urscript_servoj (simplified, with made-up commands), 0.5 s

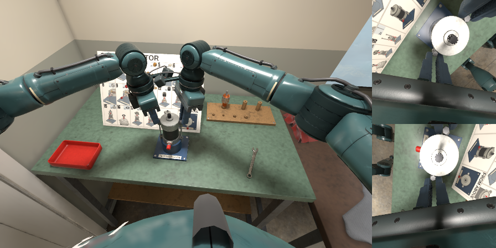R joints 80 1 -80 61 85 -89 -58, 512 58 1005, -8 14 -99, 89 46 -1, 9. L joints 76 39 -77 95 81 -86 -8, 503 152 1005, 8 -13 -99, -89 -46 -1, 9. Torso joints 469. Base. Head 6 46. Camera 109 9 1398, 69 7 -72, 11 -99 0
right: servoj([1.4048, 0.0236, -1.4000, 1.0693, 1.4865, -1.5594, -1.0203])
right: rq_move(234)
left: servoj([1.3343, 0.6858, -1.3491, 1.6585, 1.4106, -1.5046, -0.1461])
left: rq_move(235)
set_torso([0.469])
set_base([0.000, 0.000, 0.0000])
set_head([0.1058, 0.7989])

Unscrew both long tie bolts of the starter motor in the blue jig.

right: servoj([1.3979, 0.0841, -1.4134, 1.2277, 1.4163, -1.5042, -0.3249])
right: rq_move(199)
left: servoj([1.3462, 0.6415, -1.3459, 1.5322, 1.5025, -1.5479, -0.8309])
left: rq_move(200)
set_head([0.1050, 0.7961])
